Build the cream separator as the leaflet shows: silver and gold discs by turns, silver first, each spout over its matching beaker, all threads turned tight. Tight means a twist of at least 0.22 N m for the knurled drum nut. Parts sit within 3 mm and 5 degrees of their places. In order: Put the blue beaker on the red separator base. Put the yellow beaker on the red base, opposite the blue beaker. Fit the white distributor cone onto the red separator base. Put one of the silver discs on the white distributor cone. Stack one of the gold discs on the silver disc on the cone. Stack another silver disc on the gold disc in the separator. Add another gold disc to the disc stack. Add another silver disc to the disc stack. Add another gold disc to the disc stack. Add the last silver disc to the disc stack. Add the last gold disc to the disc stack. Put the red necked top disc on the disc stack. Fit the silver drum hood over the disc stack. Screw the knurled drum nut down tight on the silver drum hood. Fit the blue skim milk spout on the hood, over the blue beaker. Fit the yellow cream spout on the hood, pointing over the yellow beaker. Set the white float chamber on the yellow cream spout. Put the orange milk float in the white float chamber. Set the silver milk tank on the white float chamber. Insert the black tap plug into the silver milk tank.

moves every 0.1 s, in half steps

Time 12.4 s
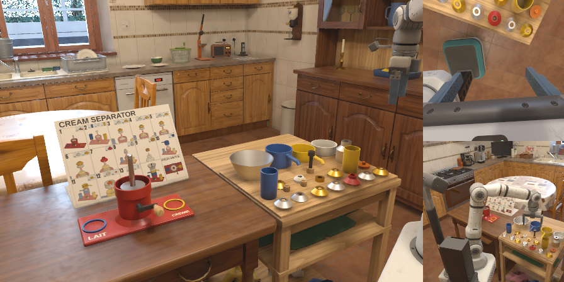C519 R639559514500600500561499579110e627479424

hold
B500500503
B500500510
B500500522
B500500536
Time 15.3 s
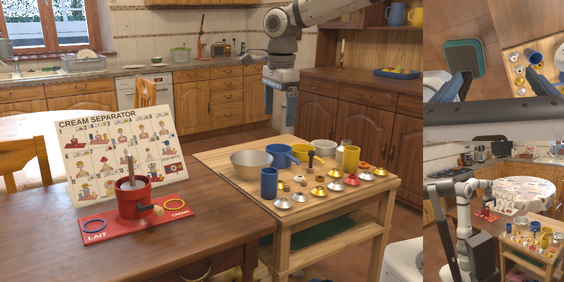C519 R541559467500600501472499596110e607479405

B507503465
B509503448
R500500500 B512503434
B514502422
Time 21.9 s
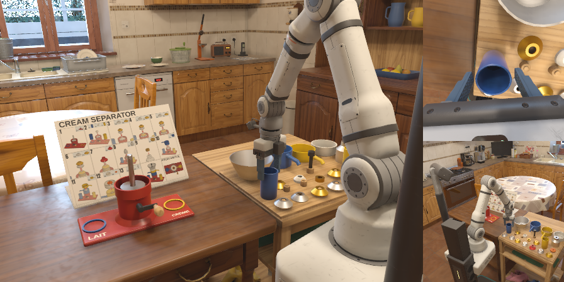C519 R543621513500600500574500568072e566488461

R500506500
hold
R500500500500500500494
hold
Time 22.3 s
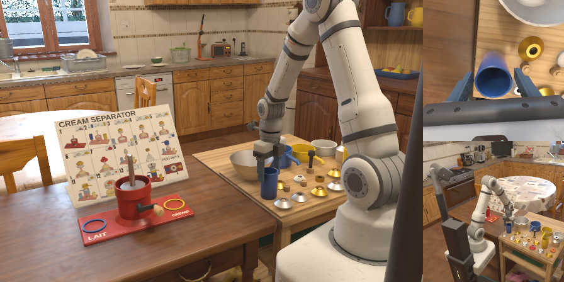C519 R543622513500600500574500568066e566488461

hold
R500498500500500500494
hold
R500500500500500500494
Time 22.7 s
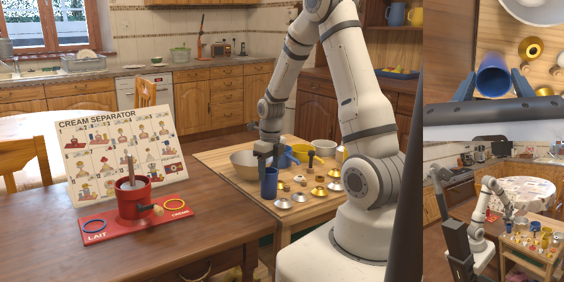C519 R543621513500600500574500568056e566488461

hold
R500500500500500500494
hold
R500500500500500500494
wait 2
R493474496
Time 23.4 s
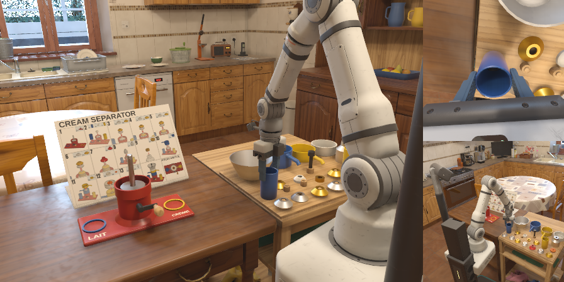C519 R543621513500600500574500568055e566488461

R479448491
R449434483
R422436474
R404440471
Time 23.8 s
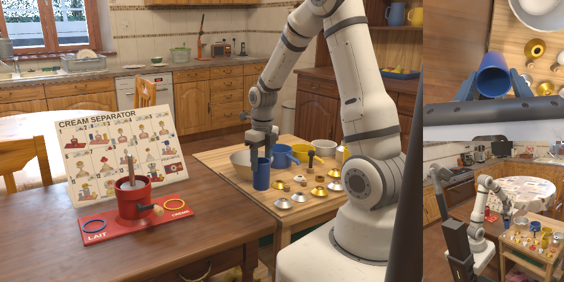C519 R534610510500600500574500568055e566485452

R401440468
R401442468
R400442468
R400442468
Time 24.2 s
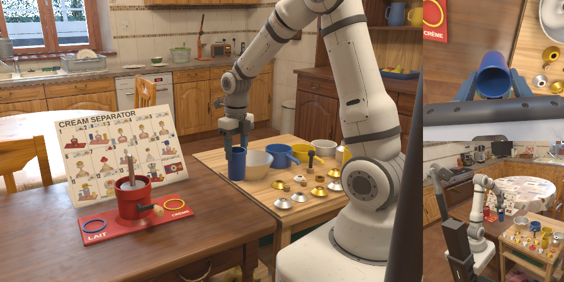C519 R516599504500600500574500568055e561483446

R400442468
R401442468
R401442468
R401442468
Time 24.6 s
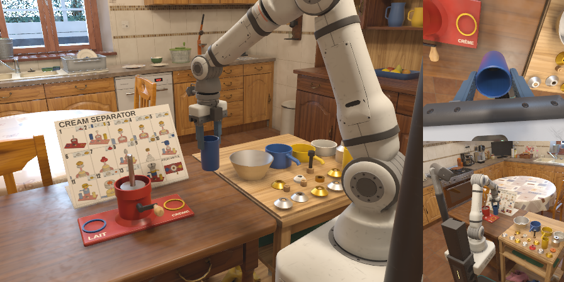C519 R495587498500600500574500568055e556484443

R402442470
R402442470
R400442470500500500500
R400446468
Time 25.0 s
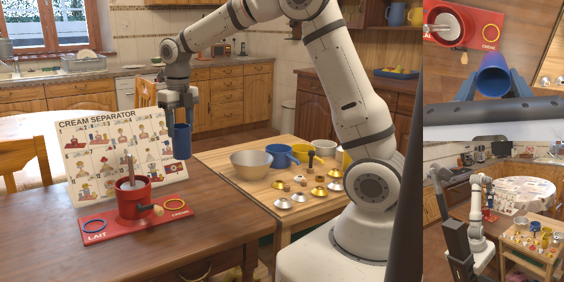C519 R472574490500600500574500568055e547487442

R397448467
R395454467
R393460466
R390472465
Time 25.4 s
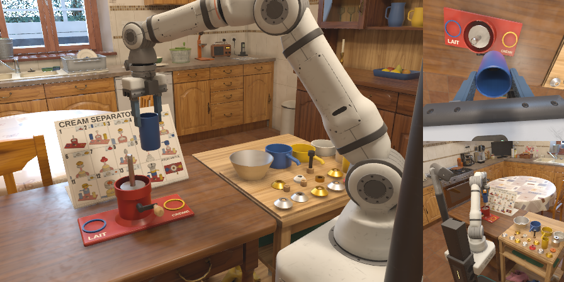C519 R453565485500600500574500568055e534494443

R390484465
R390506465
R393526466
R402552470
